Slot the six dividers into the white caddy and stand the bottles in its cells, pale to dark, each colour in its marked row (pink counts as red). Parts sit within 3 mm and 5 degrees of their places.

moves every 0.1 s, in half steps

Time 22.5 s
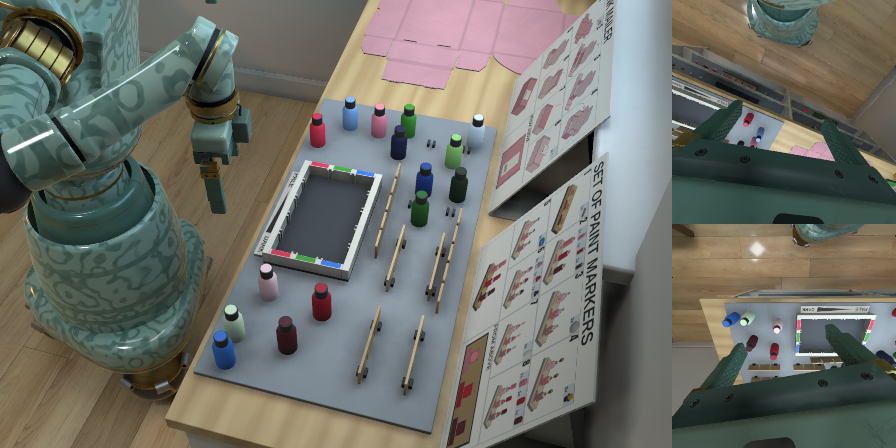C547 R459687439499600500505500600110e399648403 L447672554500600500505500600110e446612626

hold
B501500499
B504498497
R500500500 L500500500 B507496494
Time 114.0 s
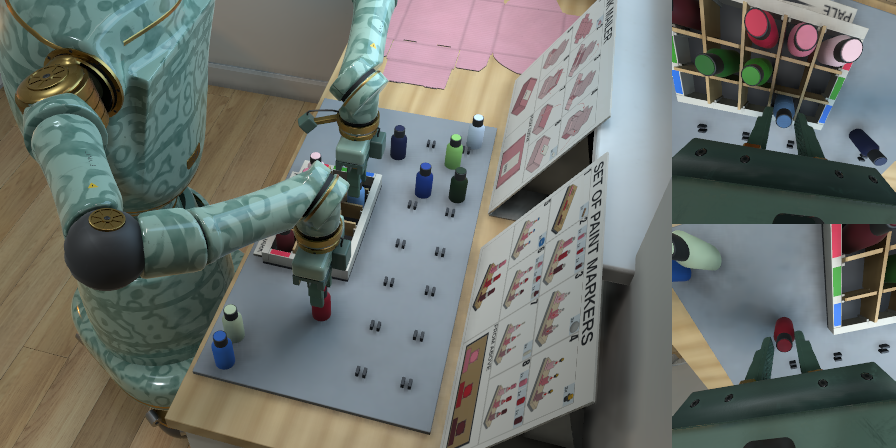C547 R493730420500600500528500596020e436656381 L510729479500600500528499596036e513660550

hold
hold
R498496501 L500494500
R498476501500500500496 L500482500
R499452503 L501468502
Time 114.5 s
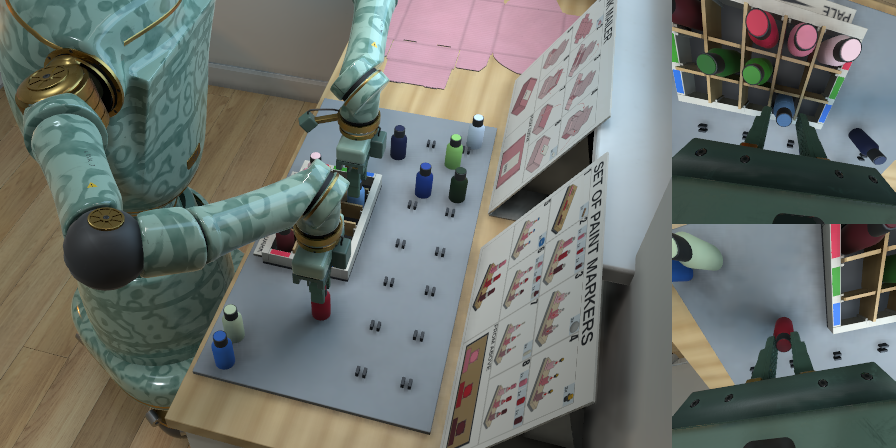C547 R493728420500600500527500596020e435655381 L510727479500600500528500596036e513659550

R497430510 L515460507
R494418519 L532462512
R487426541 L549476519
R480444564 L559492522
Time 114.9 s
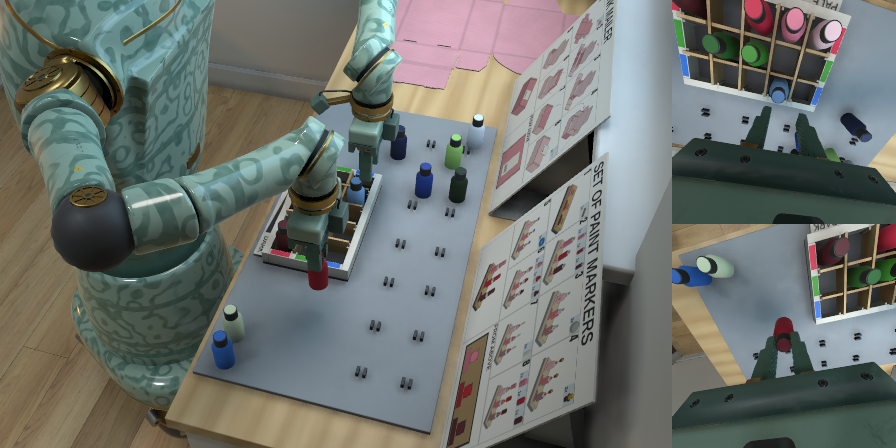C547 R492712425500600500528500596020e435647382 L516720481500600500528500596036e514655553

R475464581 L563498523
R474482590 L563500523
R473494592 L562500521
R473500592 L560500521499500498500
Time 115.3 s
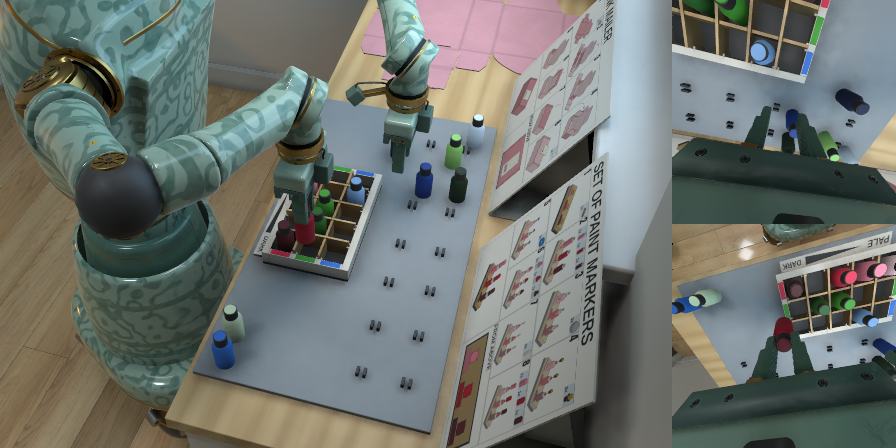C547 R486707443500600499528501596020e443640388 L531720486499600501528500596036e514657556

R472502590 L551500518
R473508588 L541500515
R479524562 L527502510
R489538536 L517504507
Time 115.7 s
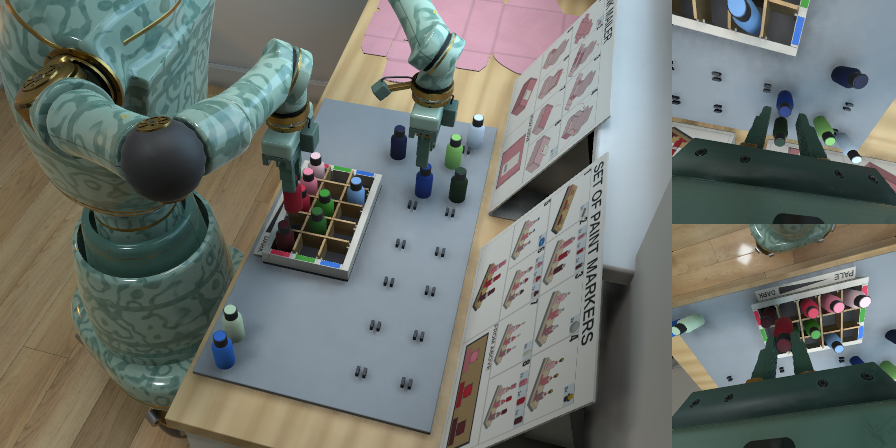C547 R481710461500600499528501596020e453637397 L540721490500600500528500596036e515659557

R495538515 L509504501
R497528503 L502504499
R498516501
R500508500
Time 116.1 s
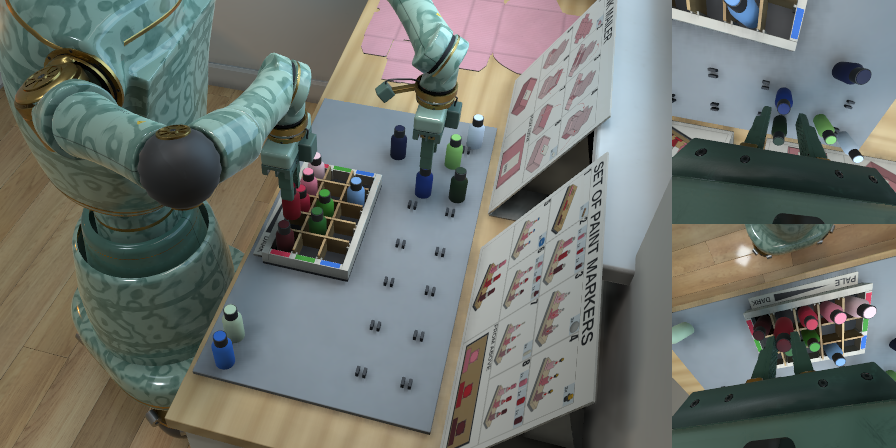C547 R480716463500600500528500596020e456641398 L541722490500600500528500596036e515660557

hold
hold
hold
R500514500 L498510501
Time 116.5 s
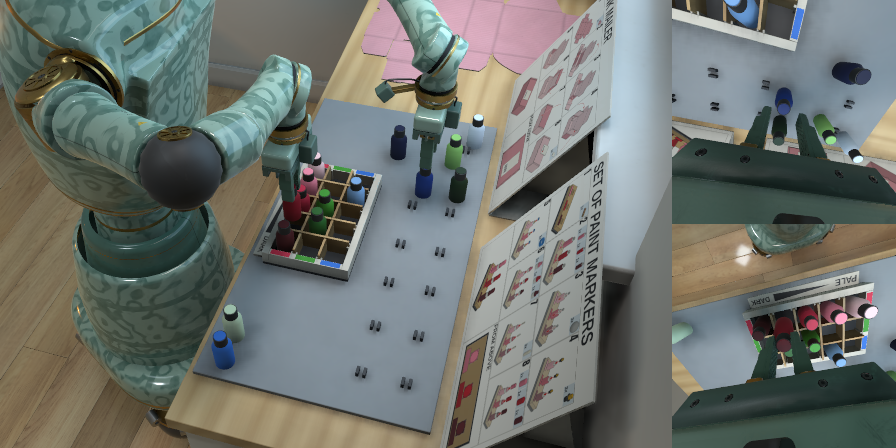C547 R481717463500600500528500596020e456641398 L541722490500600500528500596036e515660557

R501532502 L498520501
R501542502 L498528501
R500542500 L498528501
R500532500 L498522501
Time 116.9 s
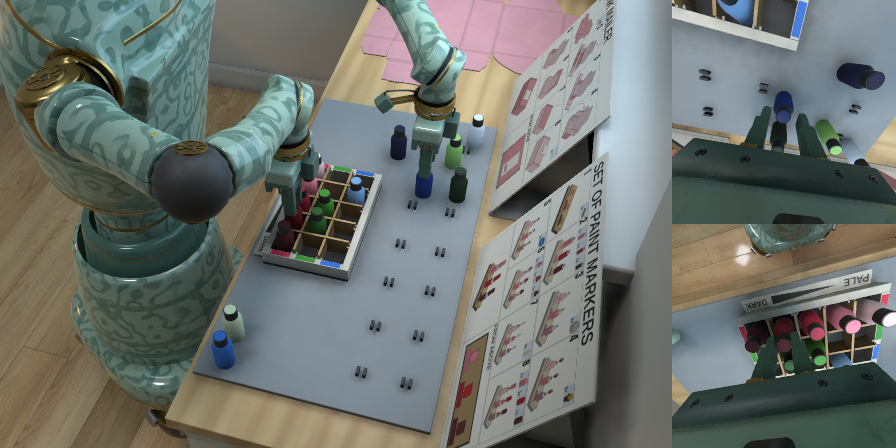C547 R481726463499600500528500596020e459647398 L541728490500600500528500596036e515663556

R498520501 L498514501
R498512501 L500506500
R498506501 L500502500
hold
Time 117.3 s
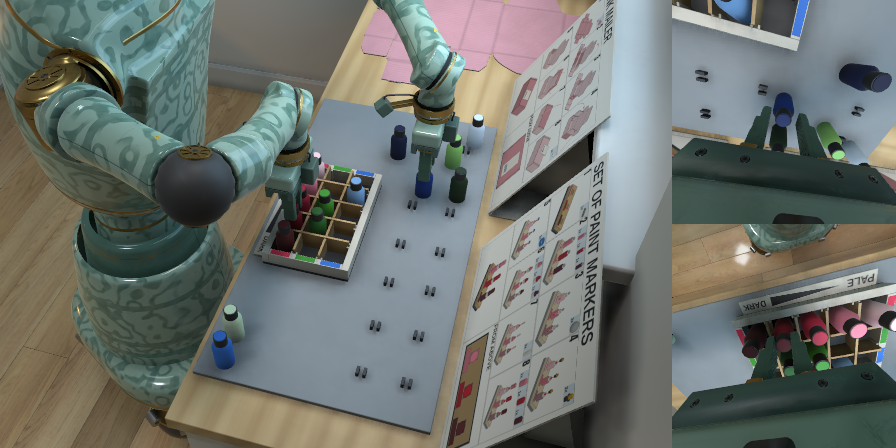C547 R481728463500600500528500596020e459649398 L541730490500600500528500596036e514664556

hold
hold
R500504500502500499516 L500500500500500500481
hold
hold
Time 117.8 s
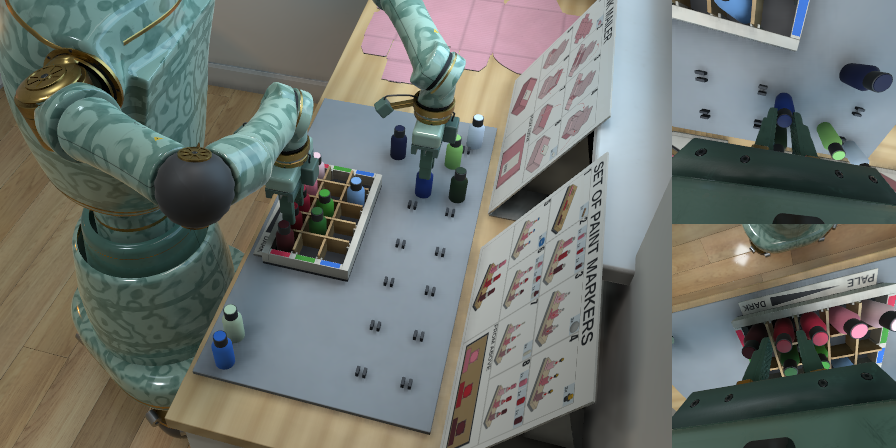C547 R481729463500600500528500596036e459650398 L541730490500600500528500596020e514665556

L498498501
R498494501 L498494501
R498476501 L498476501500500500496
R497454497 L495452498
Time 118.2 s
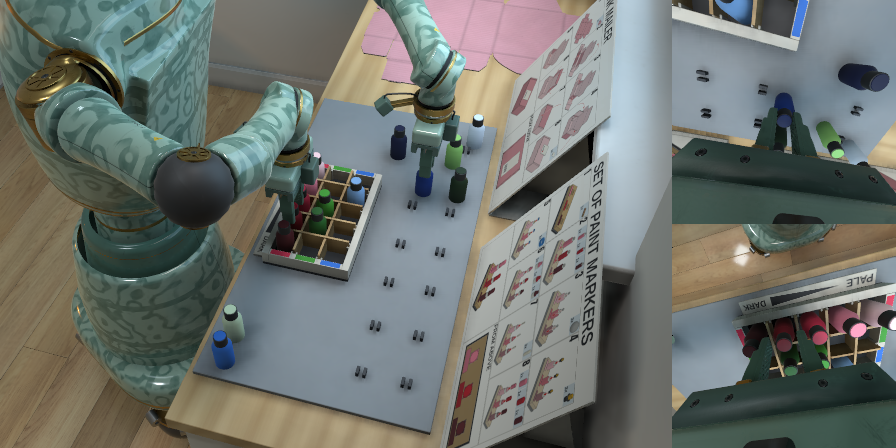C547 R481727463500600500528500596036e459648398 L541728490500600500528500596020e515663556

R490444476 L486430490
R479446452 L474418480
R471468430 L455426463500500500500
R466490414498500501500 L441444453
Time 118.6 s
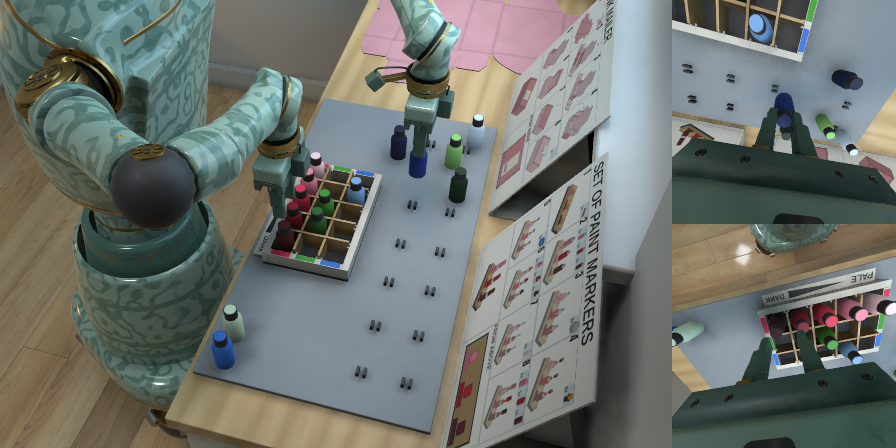C547 R477717453500600501528499596036e447643390 L535712485500600500528500596020e514653554

R463500407 L431464443
R462500409 L426480441
R461500408 L424492440
R463500407 L426498439
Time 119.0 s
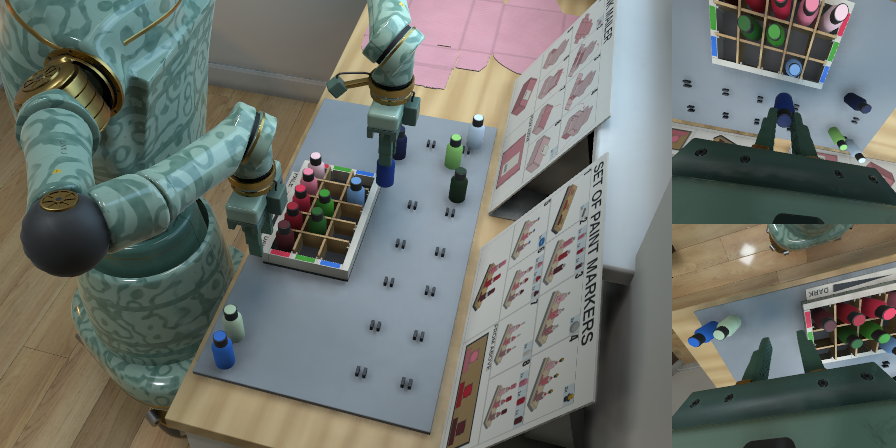C547 R469716433500600501527499596036e424648378 L520707472501600500527500596020e510648543

R464500409 L426504439
R463502411 L429510442
R467506425 L444524456
R475512441 L465534472
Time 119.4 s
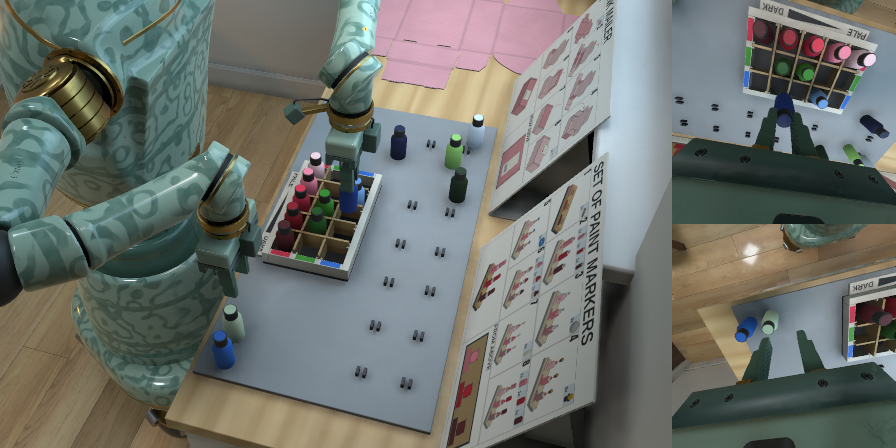C547 R461717415501600501527498596036e401656374 L505710459501600500528499596020e505649532

R487518464 L485534488
R494520483 L497526497
R498514494 L500516500
R497508499 L498508501
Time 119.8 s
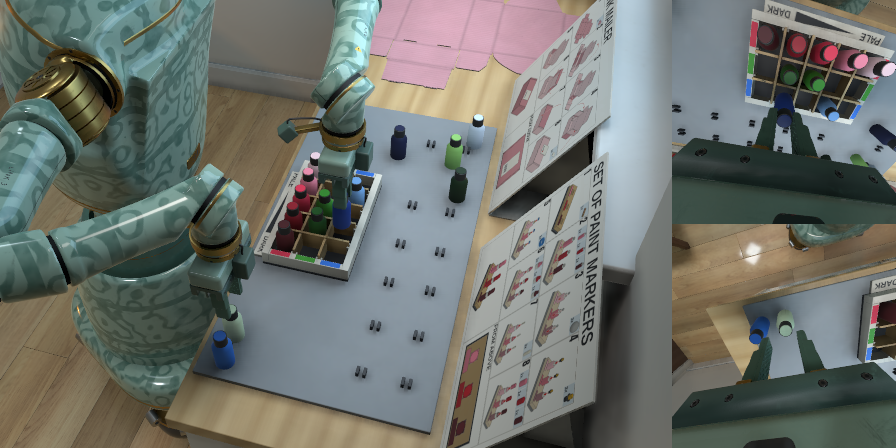C547 R460721409500600501527499596036e397659374 L503716458500600500528500596020e505652530

R498504501
L501500502
hold
hold
hold
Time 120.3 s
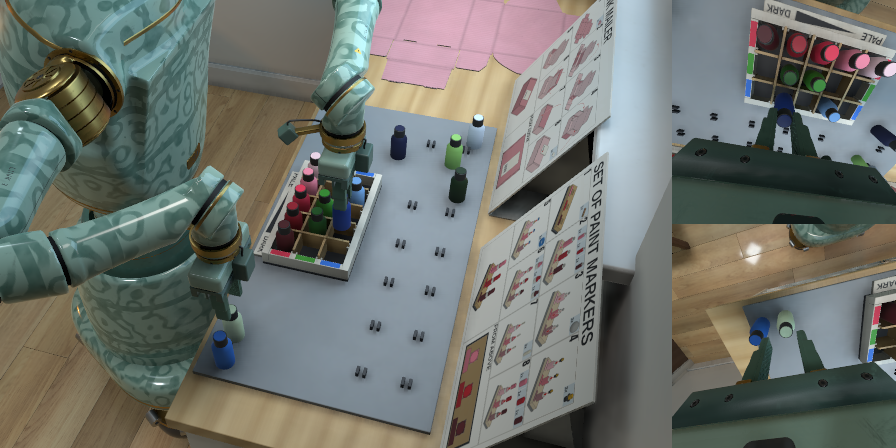C547 R460722409500600501527499596036e397659374 L503717458500600500528500596020e505653530

R498508505 L501516502
R496520508 L503532501
R498526507 L500542500
R499528503 L500542500
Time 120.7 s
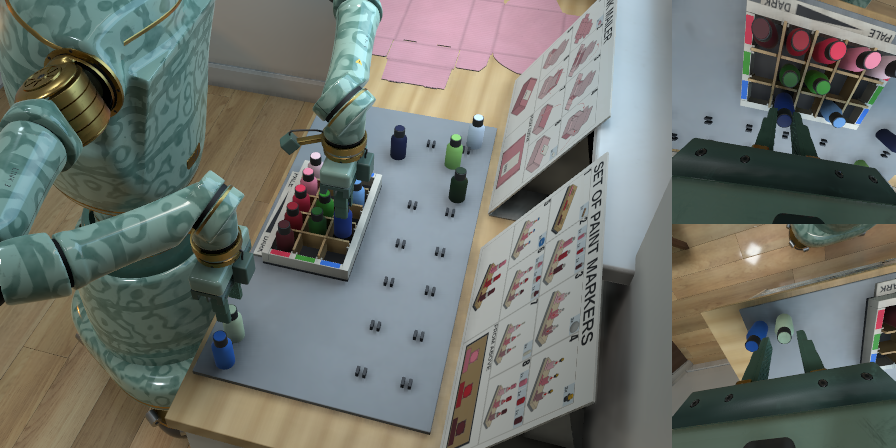C547 R459725411500600500527500596036e398660374 L504723458500600500527500596020e505657529

R498522501 L498532501
R498514501 L498520501
R498506501 L498512501
R500504500 L500506500
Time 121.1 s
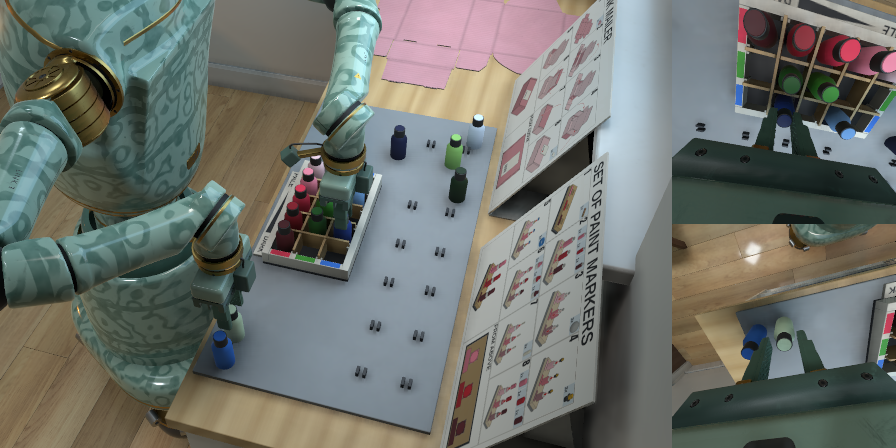C547 R459729410500600500527500596036e398660374 L504728458500600500528500596020e505660529

hold
hold
hold
R499498503498500501481 L500502500500500500516
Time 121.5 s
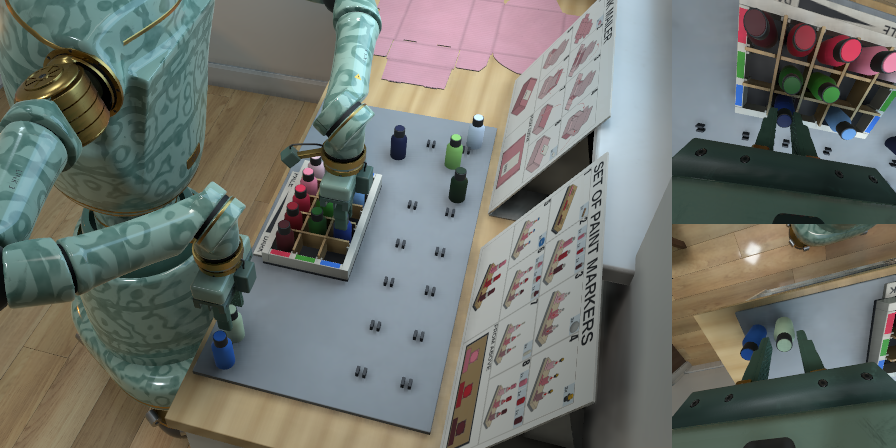C547 R459730410500600500527500596036e398661374 L504728458500600500528500596020e505660529

hold
R500500500500500500500
hold
R500486500 L498484501
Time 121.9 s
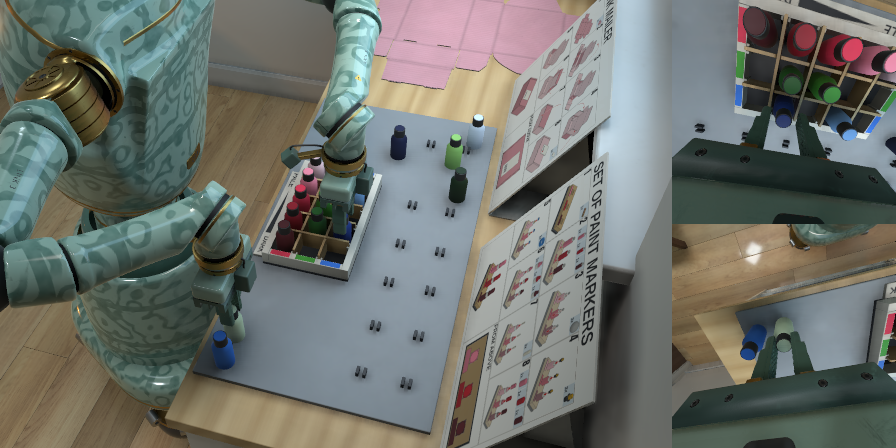C547 R459729411500600500527500596020e399660374 L504729458500600500528500596036e505660529

R501462502500500500496 L499460503
R505438513 L515454518
R512418530 L543466544
R526420550500500500500e555452500 L565482566
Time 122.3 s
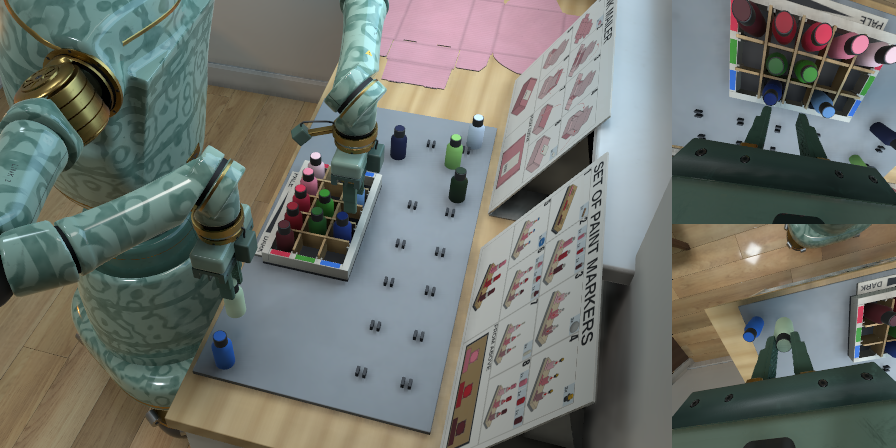C547 R461715415500600500527500596020e400657374 L510720464500600500528500596036e507655534

R536438572 L573494574
R542458585 L575498575
R545478592 L575500575
R546492596 L576500577
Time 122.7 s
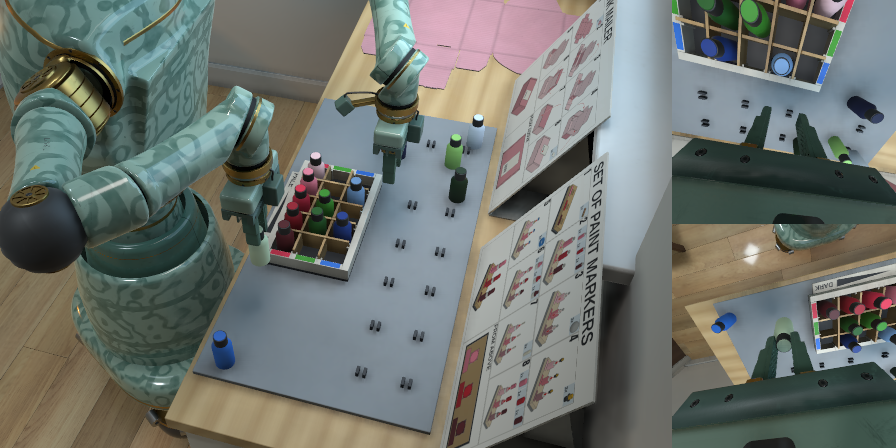C547 R471707433499600499528501596020e422644378 L527720481500600500528500596036e513656550

R546498596 L576500577
R546498596 L575498575
R549498597 L575498575
R546500596 L575498575499500498500
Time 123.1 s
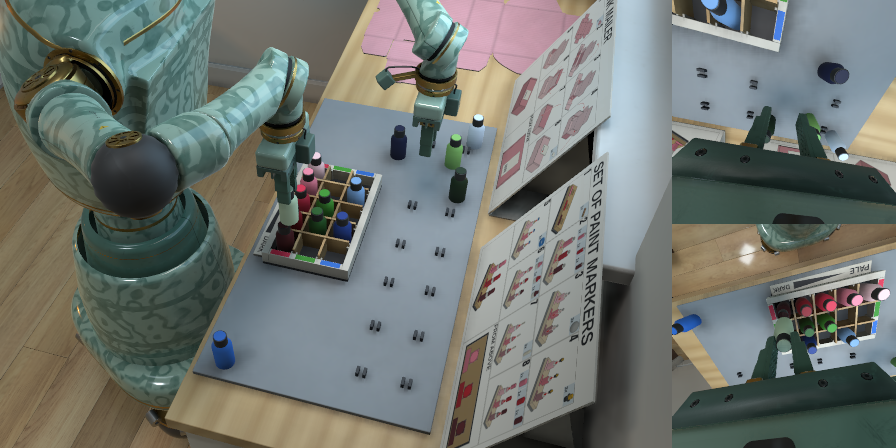C547 R481707454499600499528501596020e446637391 L544720498500600500528500596036e515658563

R546500596504500499500 L576500577
R546500596 L575500575
R548500595 L575498575
R548502595 L569498569
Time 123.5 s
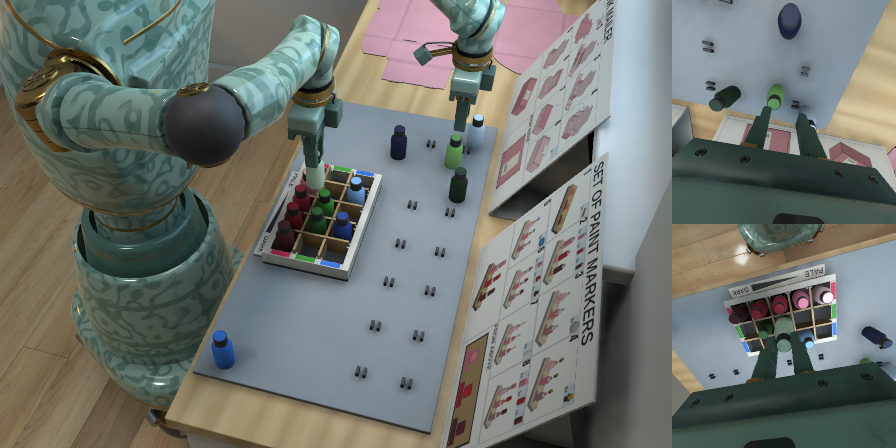C547 R492707475499600499528501596020e463634408 L561720515500600500528500596036e515660571

R546506596 L557500559
R540516584 L540500541
R529530560 L526500527
R518536534 L513502514
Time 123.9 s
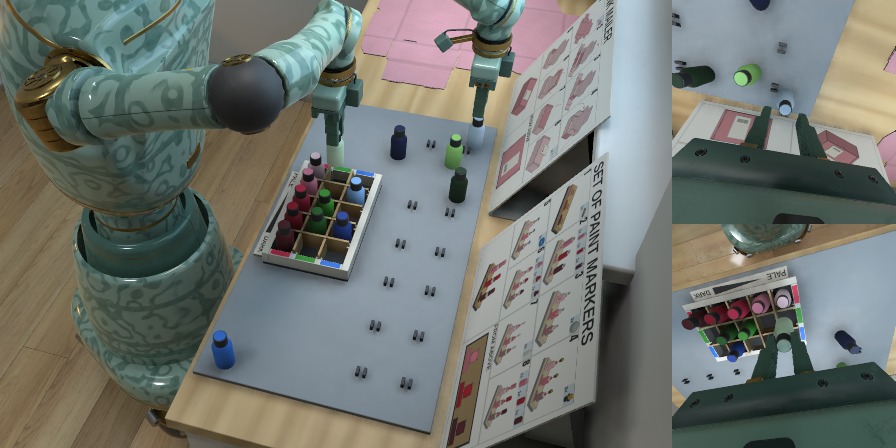C547 R500712491500600499528501596020e473637426 L569721524500600500528500596036e515662572

R507534513 L506506504
R501526502
R500514500 L497502499
R500506500
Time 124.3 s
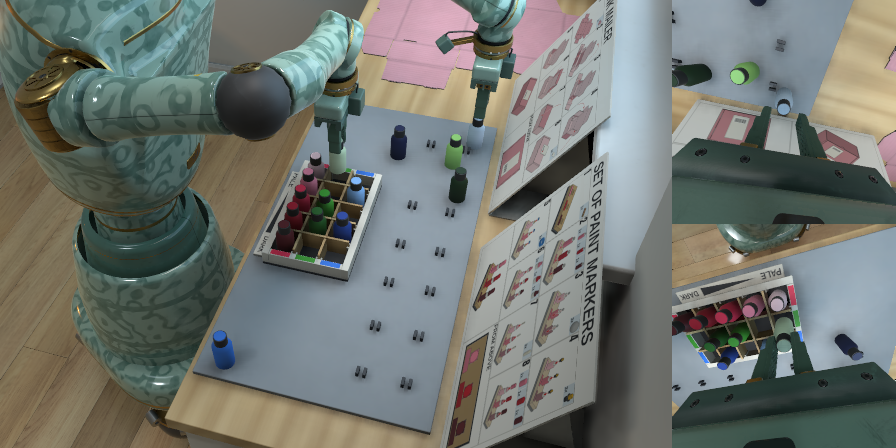C547 R500717491500600500528500596020e475641427 L569722524500600500528500596036e515663572

hold
hold
hold
R499514498 L498508501
R501530497 L496520499
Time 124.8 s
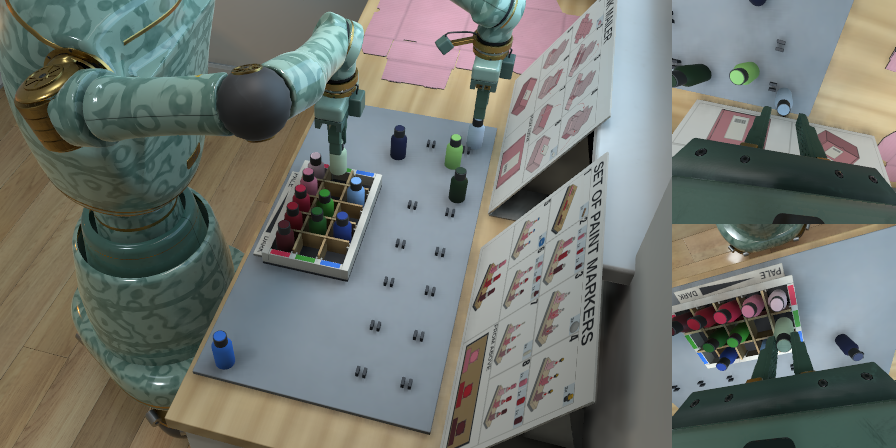C547 R500718491500600500528500596020e475642427 L569722524500600500528500596036e515663572

R502540499 L497526499
R500542500 L500526500
R498532501 L498520501
R498520501 L498512501
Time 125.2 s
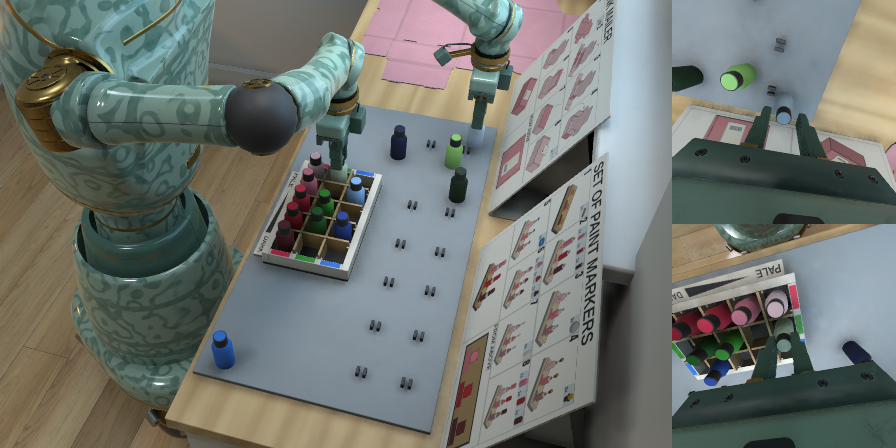C547 R501727491500600500528500596020e477647428 L569728524500600500528500596036e515666572

R497510499 L500506500
R498506501 L500504500
hold
hold
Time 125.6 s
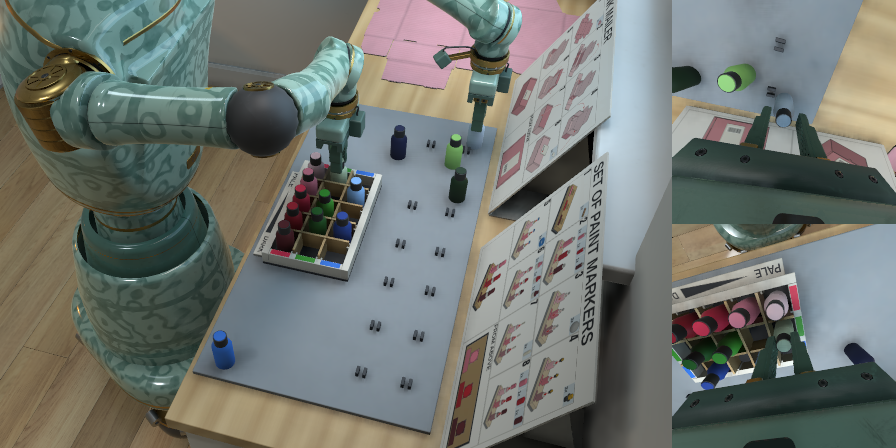C547 R501728491500600500528500596020e477648428 L569729524500600500528500596036e515667572

hold
R500504500500500500516 L498498501500500500481
hold
hold
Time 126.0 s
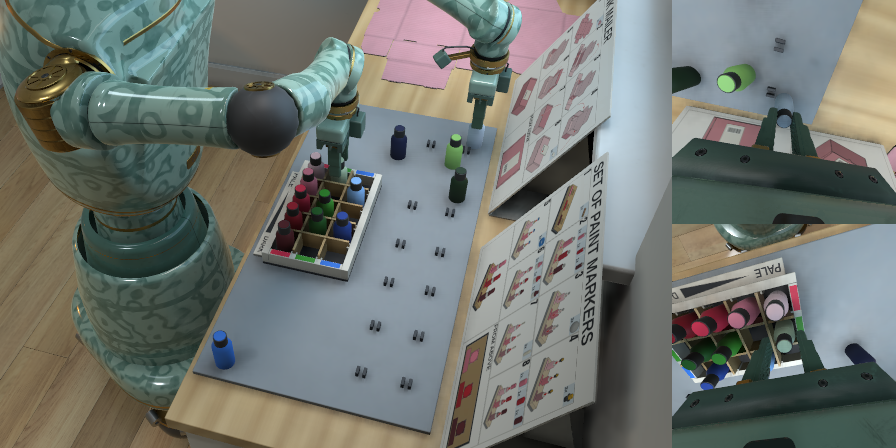C547 R501729491500600500528500596036e477648428 L569729524500600500528500596020e515667572

R498498501
R498488501 L497486499
R498470501 L497462499500500500496
R500456489500496500500 L489436493
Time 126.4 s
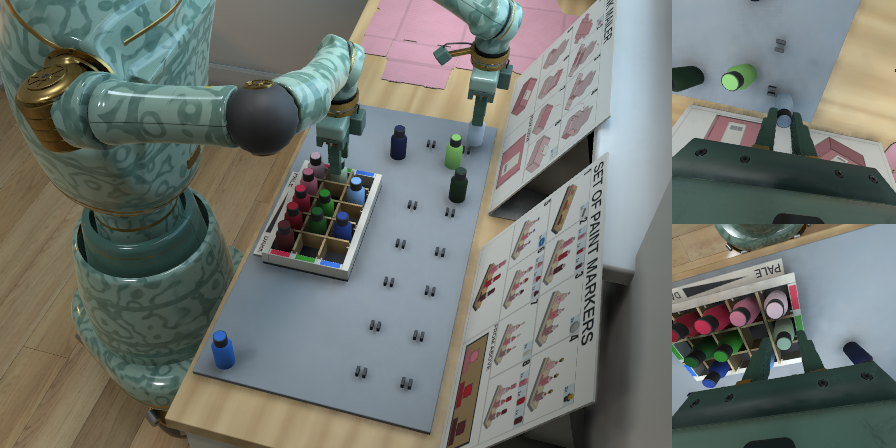C547 R501726491500600500528500596036e476646428 L569726524500600500528500596020e515665572

R504450469499492498500 L471418485
R507462449499488496500 L452420472
R510482433499482496500 L433436460
R512496424499480496500 L420458454
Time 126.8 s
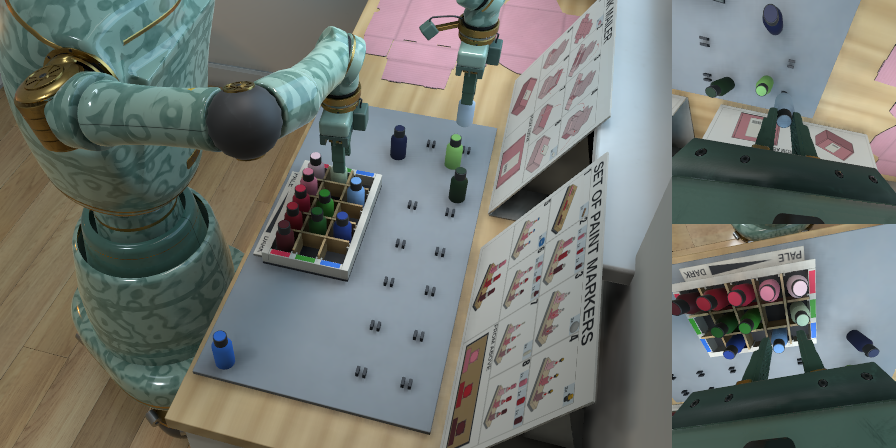C547 R503718481502600500518500598036e472643418 L559710518501600500528500596020e515655575

R513500421498480494500 L415478449
R513500421500480494500 L409490447
R513500421500480494500 L407496446
R511498422498480494500 L409498445
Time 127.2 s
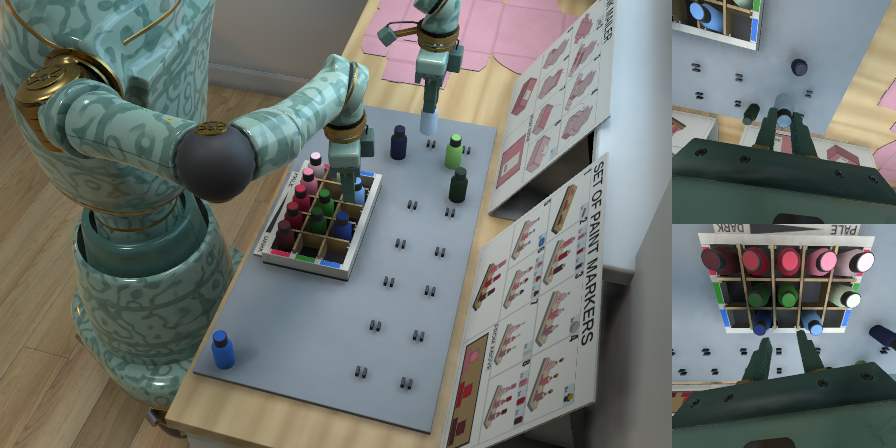C547 R506718463507600501502499600036e464646404 L540707506501600500528500596020e514651574

R512498424498482494500 L409500447
R512500430498482494500 L409502445
R509500442501484496500 L409506447
R508498457501490496500 L423516455
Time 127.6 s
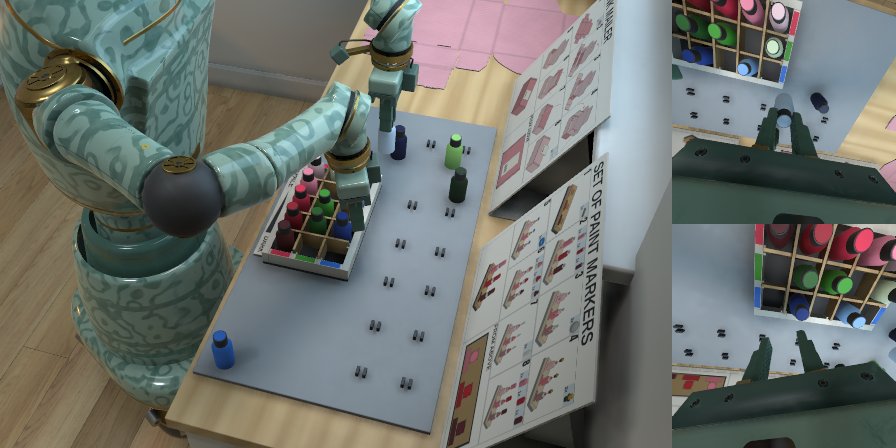C547 R508718448510599502488499599036e455650394 L521708494501600500528500596020e514647566

R505498471499494498500 L444530467
R502498482499496498500 L466534482
R501500491499498498500 L487532494
R499500496 L497524499
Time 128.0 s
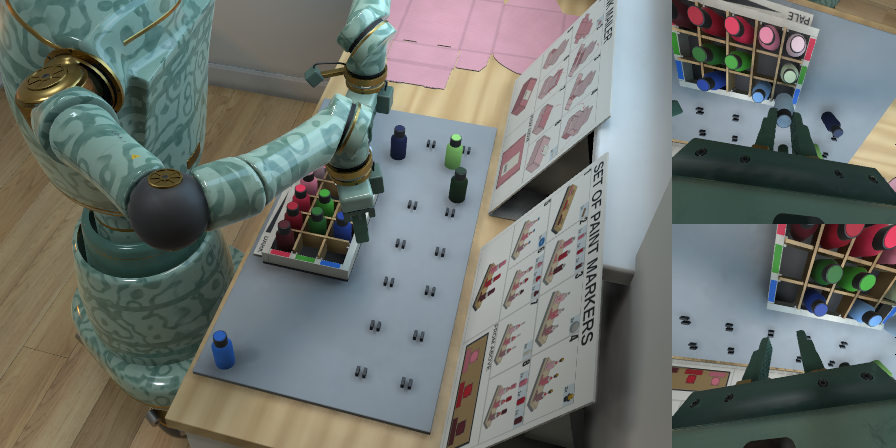C547 R509718443512599502485500599036e452651392 L513715489500600500528500596020e514650561

R499498498 L500514500
hold
L498500501
hold
hold
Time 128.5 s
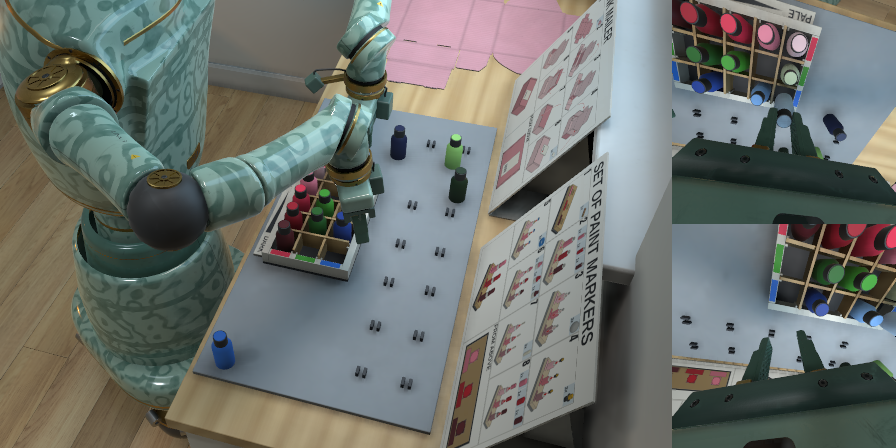C547 R509718443512599502485500599036e452651391 L513717489500600500528500596020e514652561

L498514501
L496530501
L496540501
L498540501
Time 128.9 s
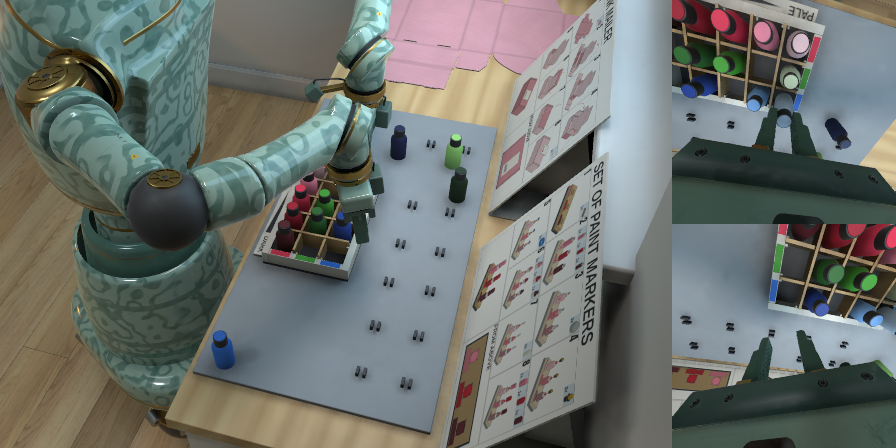C547 R509718443512599502485500599036e452651391 L512723490500600500528500596020e515655561

L500532500
L500522500
L498510501
L498504501
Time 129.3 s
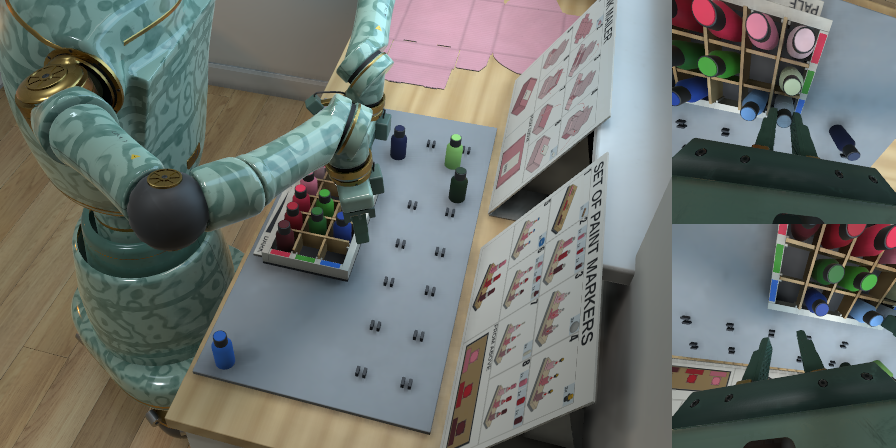C547 R509718443512599502485500599036e452651391 L512728489500600500528500596020e515659561

hold
L500502500
hold
hold
L500502500500500500516
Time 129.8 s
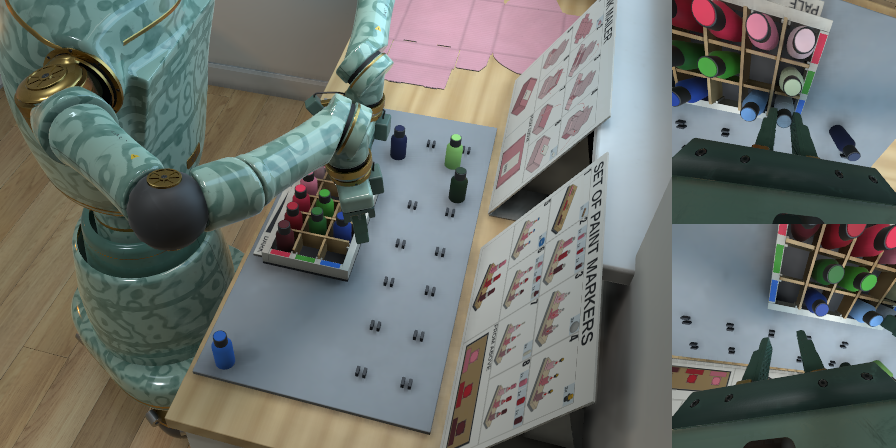C547 R509718443512599502485500599036e452651391 L512728489500600500528500596020e515659560

hold
hold
hold
L498484501
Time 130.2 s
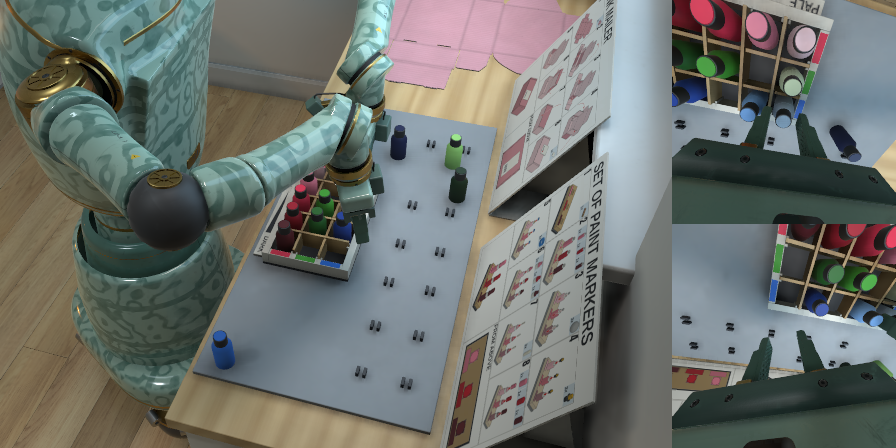C547 R509718443512599502485500599036e452651391 L512728489500600500528500596036e515659560

L498462501
R503500514 L513452514
R509500537 L542458536
R518498564 L565474553
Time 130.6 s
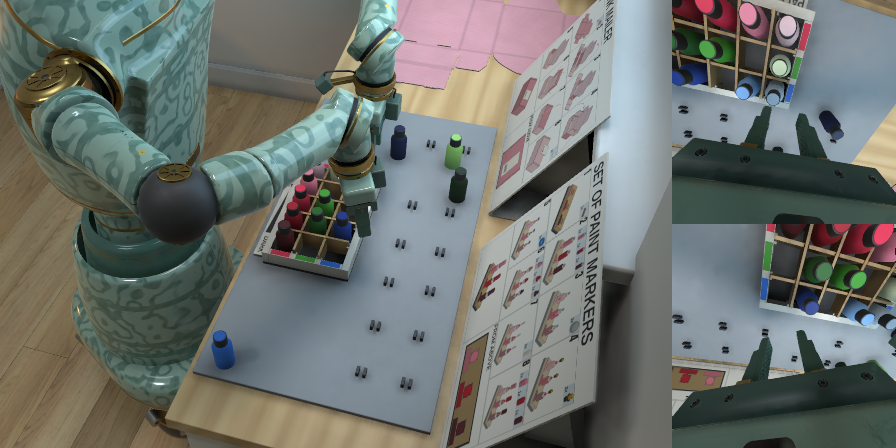C547 R511718448512599502485500599036e455651394 L519719495500600500528500596036e515654565

R526498586 L574488561
R528498598500498500500 L577496562
R527500603 L577500562
R527500603 L577500562
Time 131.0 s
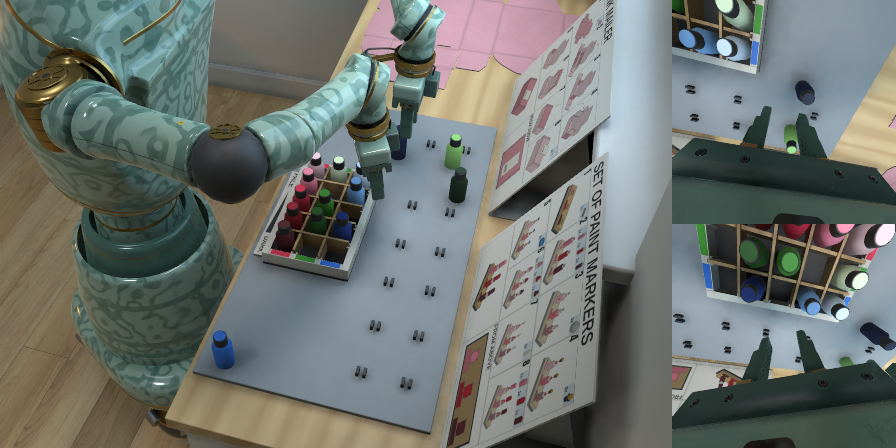C547 R517718470512599501484500599036e468650409 L536719508500600500528500596036e515655576

R527498603 L577498564
R527498603 L577498564
R527498603502500499500 L579500563
R529498602 L571500558
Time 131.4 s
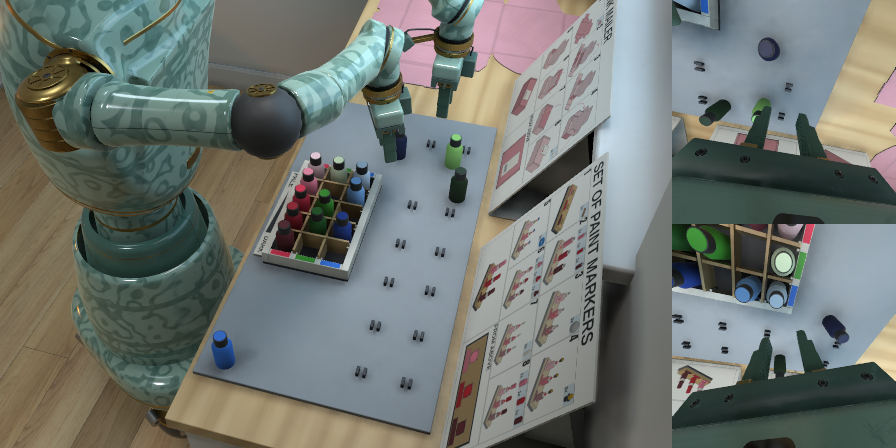C547 R524718493511599502484500599036e478650429 L553719523499600500528500596036e514658583

R529498602 L557498548
R526498593 L544498535
R520500576 L529498524
R515506554 L517498513
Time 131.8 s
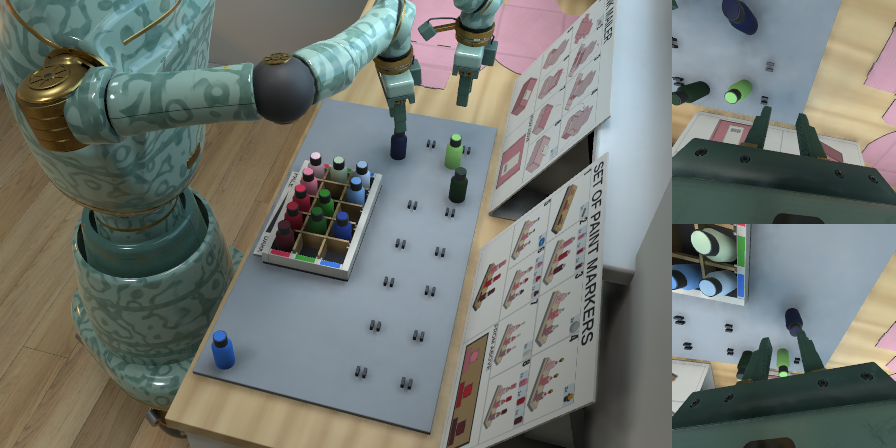C547 R529719512511599502484500599036e481653450 L562719530499600500528500596036e514660584

R510510535 L509498507
R506510517 L505498502
R502508506 L503498501
R500504500
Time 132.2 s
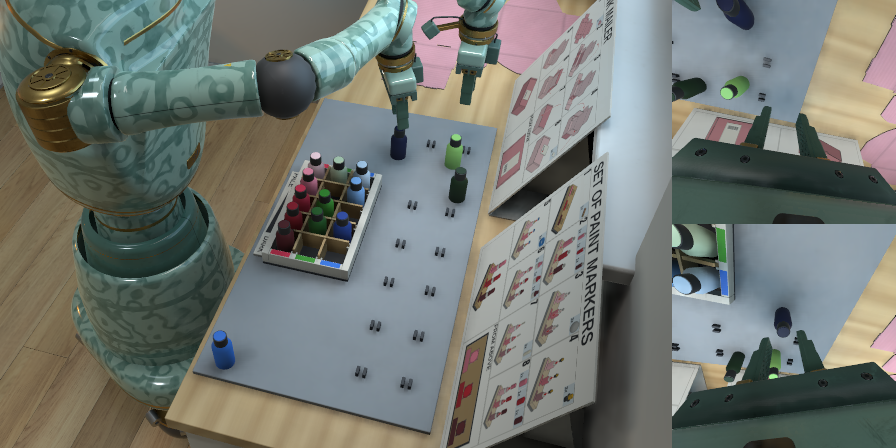C547 R530721515512599502484500599036e482656456 L563719531500600500528500596036e514660583

R500502500
hold
hold
hold
R499510498
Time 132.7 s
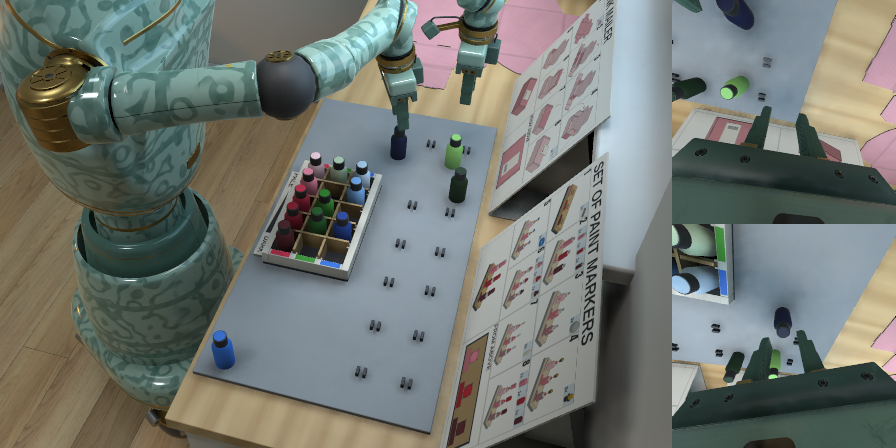C547 R530721515512599502484500599036e482656456 L563719531500600500528500596036e514660583

R499522498
R500528500
R500528500
R500522500
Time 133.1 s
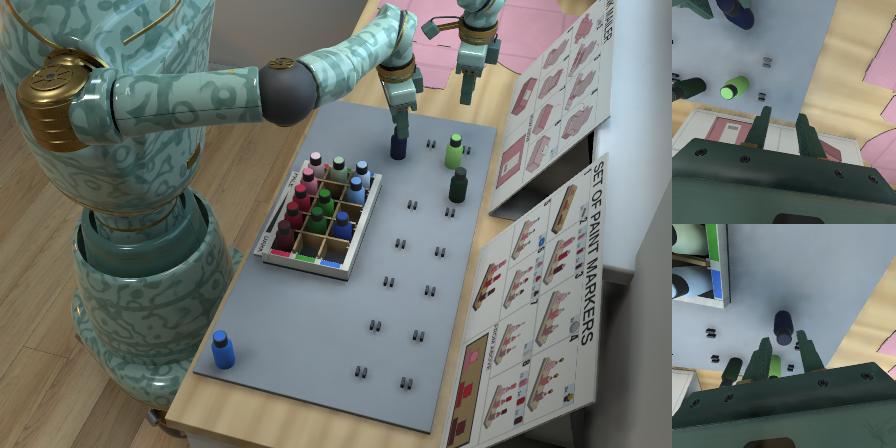C547 R531727515512599502484500599036e482660456 L563719531500600500528500596036e514660583

R498514501
R498508501
R500504500
hold
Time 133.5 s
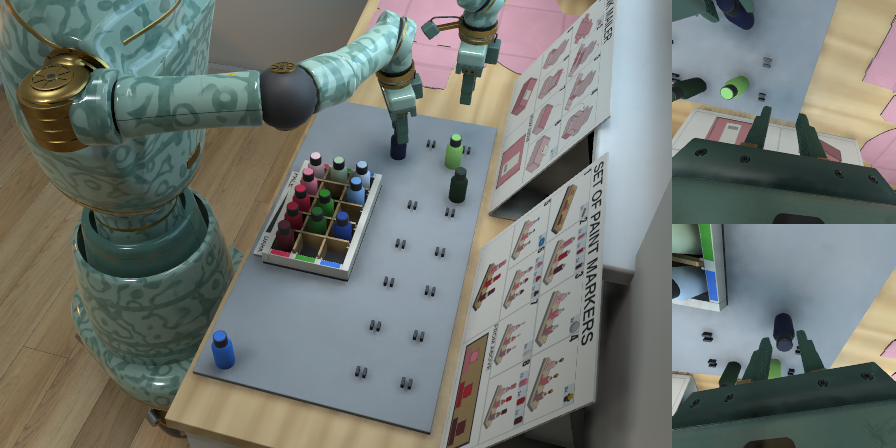C547 R531730515512599502484500599036e482661457 L563719531500600500528500596036e514660583

hold
hold
R497498499500500500481
hold
hold
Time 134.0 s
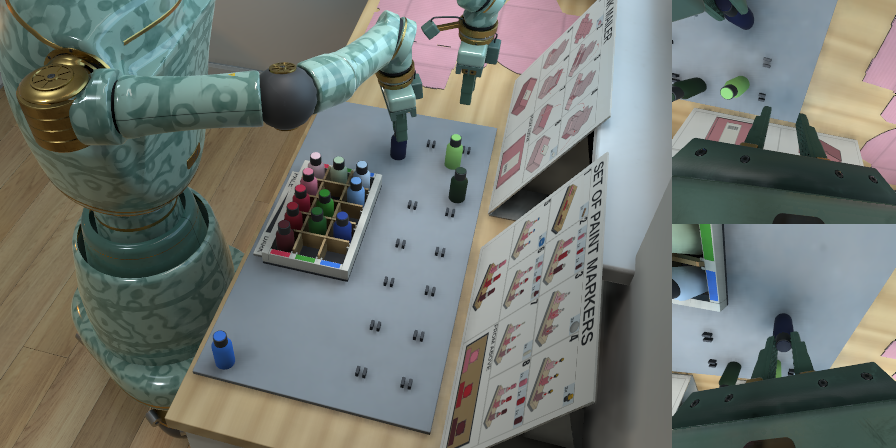C547 R531730515512599502484500599020e482661456 L563719531500600500528500596036e514660583

hold
R498486501 L501498510
R498464501500500500496 L507498525
R498438501 L507498532
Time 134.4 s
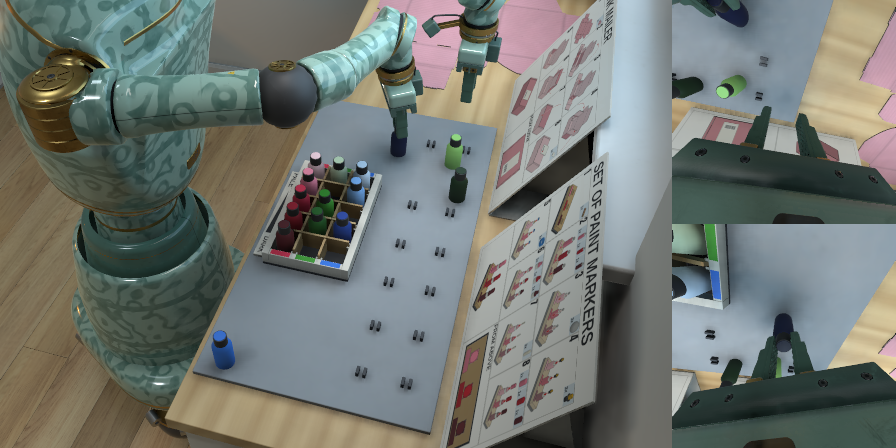C547 R531726515512599502484500599020e482659456 L564719533500600500528500596036e514660585

R500416500 L505500528
R493414486 L504500518
R482430462 L501498510
R472454438 L499498504
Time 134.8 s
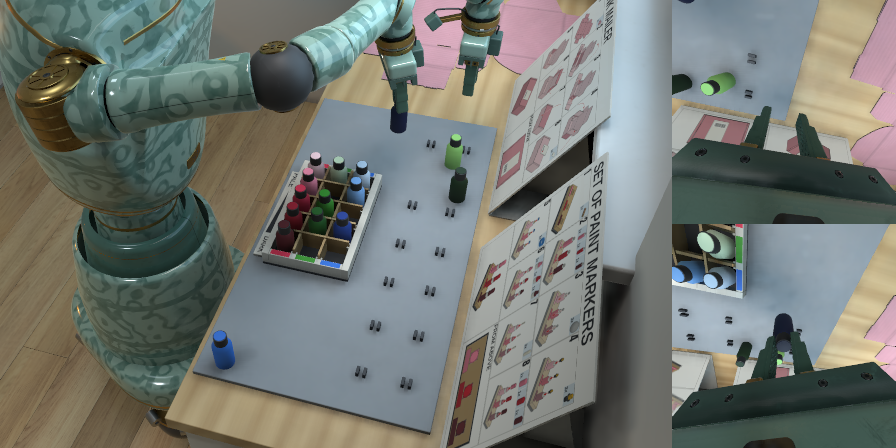C547 R529709511512599502484500599020e481649451 L565719538500600500528500596036e513660588

R463480420
R458496411 L500498500
R457500407
R457500407
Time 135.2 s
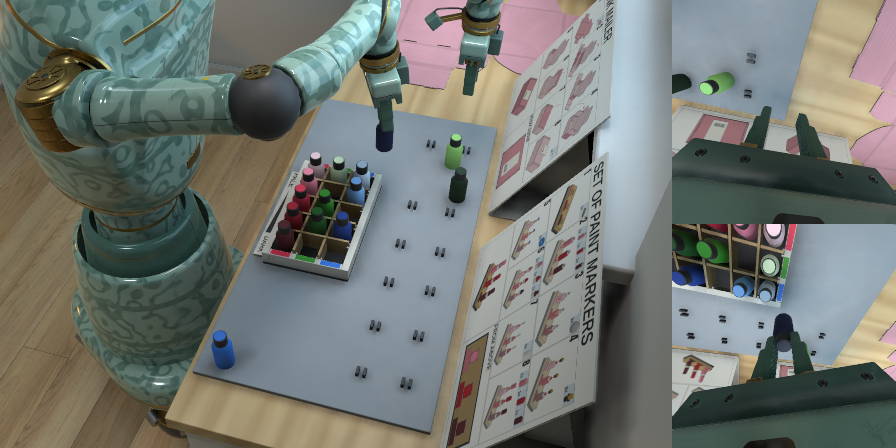C547 R521706492513599502484500599020e477645429 L565719538500600500528500596036e513660588

R458500409
R458502409
R458502409
R457502407
